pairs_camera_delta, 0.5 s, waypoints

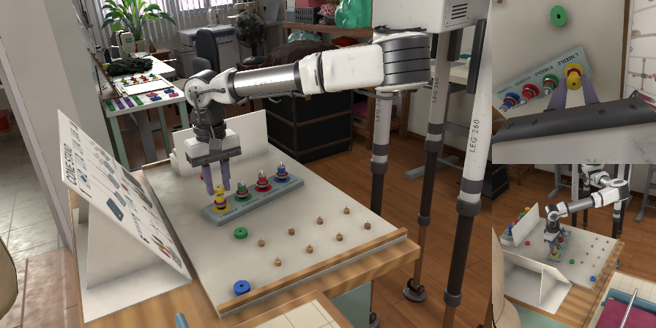R -62 51 870, 9 90 44, -91 26 -34, 28. Base. Camera 501, -10 -89 -44

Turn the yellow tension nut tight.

position x=+0 y=+0 z=+0 rotation rx=+5.9 ry=+57.5 rz=+28.1 grip=-28 | base forward=+0 left=+0 turn_left=+0.0
